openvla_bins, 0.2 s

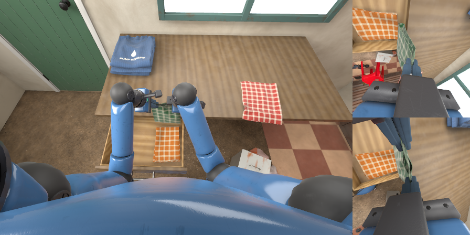R -6 -57 716, -15 8 99, 2 -100 8, 5. L -100 -59 720, 36 9 93, 2 -100 9, 6. Base. Camera 1595, 0 -47 -88

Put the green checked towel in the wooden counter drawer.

127 134 146 118 128 128 0 127 134 146 120 128 128 9 128 128 128
